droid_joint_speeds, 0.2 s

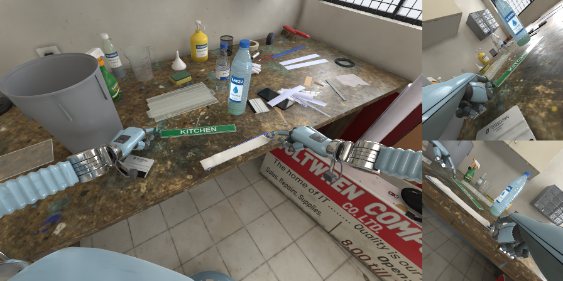R joints 69 59 -99 84 36 10 46, 583 -113 914, 11 13 -98, 64 75 17, 0, tips 35 119 86, 31 166 127, 6 62 69, -9 58 63, -21 58 57. L joints -16 67 -12 118 5 -34 63, 437 374 913, 15 2 -99, -99 -7 -15, 0, tips 34 -119 86, 32 -167 127, 6 -62 69, -10 -58 63, -22 -58 57. Torso joints 480. Head 17 49. Camera 101 23 1436, 63 19 -75, 29 -96 0

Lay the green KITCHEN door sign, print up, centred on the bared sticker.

[0.00, 0.00, 0.00, 0.00, 0.00, 0.00, 0.00, 1.00, 0.000, 0.000, 0.000, 0.000, 0.000, 0.000, 0.000, 0.000, 0.000, 0.000, 0.000, 0.000, 0.000, 0.000, 0.000, 0.32, -0.20, -0.21, 0.09, -0.03, -0.35, -0.10, 1.00, 0.000, 0.000, 0.000, 0.000, 0.000, 0.000, 0.000, 0.000, 0.000, 0.000, 0.000, 0.000, 0.000, 0.000, 0.000, 0.000, 0.00, 0.00]
